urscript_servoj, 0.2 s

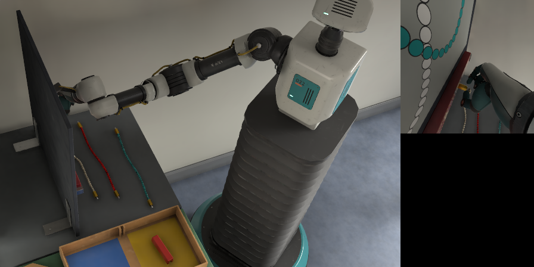R joints 29 42 70 -1 -90 111, 465 -666 221, 40 -15 -91, -50 -86 -8, 10, tips 15 28 107, 18 62 108, 6 44 64, -10 42 56, -22 42 51. Torso joints 392. Base. Camera 1317 263 1681, -58 -27 -77, -56 82 13
servoj([0.5127, 0.7293, 1.2197, -0.0211, -1.5766, 1.9389])
rq_move(228)
set_thumb([0.015, 0.028, 0.107])
set_index([0.018, 0.062, 0.108])
set_middle([0.006, 0.044, 0.064])
set_ring([-0.010, 0.042, 0.056])
set_little([-0.022, 0.042, 0.051])
set_torso([0.392])
set_base([0.000, 0.000, 0.0000])

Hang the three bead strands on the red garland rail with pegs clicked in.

servoj([0.4701, 0.7613, 1.2987, 0.0198, -1.6252, 1.9560])
rq_move(213)
set_thumb([0.016, 0.026, 0.106])
set_index([0.017, 0.069, 0.108])
set_middle([0.006, 0.045, 0.069])
set_ring([-0.010, 0.040, 0.062])
set_little([-0.022, 0.041, 0.055])
set_base([0.000, 0.000, -0.0001])
